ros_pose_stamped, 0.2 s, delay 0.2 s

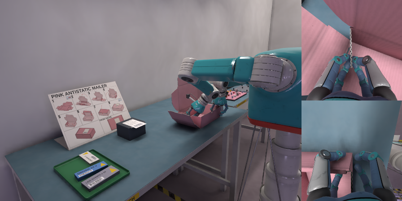R 407 -146 830, 9 -16 -98, -70 69 -18, 32, tips 0 -28 121, 18 0 119, 0 18 119, -31 0 122. L 503 60 838, 57 24 -79, 79 -44 44, 0, tips 0 5 121, 9 0 124, 0 -8 122, -6 0 122. Base. Camera -168 1027 1282, 69 -67 -27, -71 -71 -5
right_pose: {position: {x: 0.4066, y: -0.1464, z: 0.8298}, orientation: {x: -0.382, y: 0.919, z: -0.092, w: 0.008}}
right_gripper: {position: 0.0324}
right_thumb: {thumb_x: 0.0000, thumb_y: -0.0277, thumb_z: 0.1206}
right_index: {index_x: 0.0178, index_y: 0.0000, index_z: 0.1185}
right_middle: {middle_x: 0.0000, middle_y: 0.0181, middle_z: 0.1186}
right_ring: {ring_x: -0.0307, ring_y: 0.0000, ring_z: 0.1220}
left_pose: {position: {x: 0.5027, y: 0.0601, z: 0.8384}, orientation: {x: 0.785, y: 0.527, z: 0.320, w: 0.064}}
left_gripper: {position: 0.0005}
left_thumb: {thumb_x: 0.0000, thumb_y: 0.0054, thumb_z: 0.1212}
left_index: {index_x: 0.0086, index_y: 0.0000, index_z: 0.1237}
left_middle: {middle_x: 0.0000, middle_y: -0.0085, middle_z: 0.1219}
left_ring: {ring_x: -0.0064, ring_y: 0.0000, ring_z: 0.1221}
base: {forward: 0.0000, left: 0.0000, turn_left: 0.000}

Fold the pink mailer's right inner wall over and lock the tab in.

right_pose: {position: {x: 0.4077, y: -0.1462, z: 0.8289}, orientation: {x: -0.383, y: 0.919, z: -0.092, w: 0.007}}
right_gripper: {position: 0.0350}
right_thumb: {thumb_x: 0.0000, thumb_y: -0.0327, thumb_z: 0.1226}
right_index: {index_x: 0.0169, index_y: 0.0000, index_z: 0.1229}
right_middle: {middle_x: 0.0000, middle_y: 0.0170, middle_z: 0.1230}
right_ring: {ring_x: -0.0327, ring_y: 0.0000, ring_z: 0.1230}
left_pose: {position: {x: 0.5031, y: 0.0616, z: 0.8312}, orientation: {x: 0.786, y: 0.528, z: 0.315, w: 0.064}}
left_gripper: {position: 0.0000}
left_thumb: {thumb_x: -0.0030, thumb_y: -0.0176, thumb_z: 0.1023}
left_index: {index_x: -0.0194, index_y: -0.0020, index_z: 0.1027}
left_middle: {middle_x: -0.0050, middle_y: 0.0265, middle_z: 0.0869}
left_ring: {ring_x: 0.0276, ring_y: -0.0010, ring_z: 0.0901}
